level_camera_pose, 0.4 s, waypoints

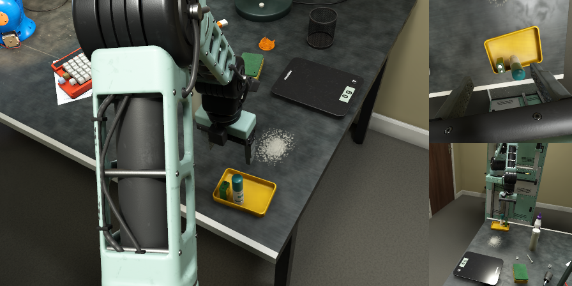R -27 733 569, 2 100 3, 88 0 -47, 84. Camera 885, -6 78 63, 100 8 0
R493683392502600503588500453084

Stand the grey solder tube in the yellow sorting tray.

R477675431506599515594500466084
